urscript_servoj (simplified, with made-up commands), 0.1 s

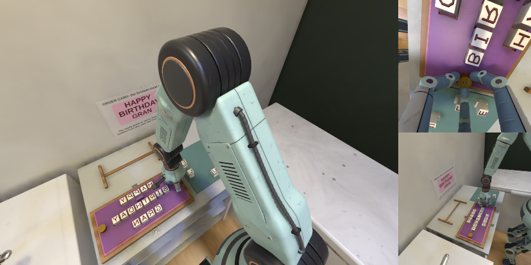R joints -9 27 127 -3 19 24, 368 61 865, 1 0 -100, 98 -22 0, 24, tips 0 -19 147, 17 10 147, -18 10 147. Torso joints 292. Base. Camera 37 165 1544, 56 -39 -73, -57 -82 0
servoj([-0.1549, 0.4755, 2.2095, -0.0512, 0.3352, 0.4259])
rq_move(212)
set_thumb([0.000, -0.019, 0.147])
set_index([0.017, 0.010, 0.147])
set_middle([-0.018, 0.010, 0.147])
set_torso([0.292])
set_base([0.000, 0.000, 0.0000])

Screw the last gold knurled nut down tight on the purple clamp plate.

servoj([-0.1550, 0.4781, 2.2099, -0.0548, 0.3310, 0.4294])
rq_move(242)
set_thumb([0.000, -0.013, 0.143])
set_index([0.007, 0.005, 0.141])
set_middle([-0.007, 0.005, 0.141])
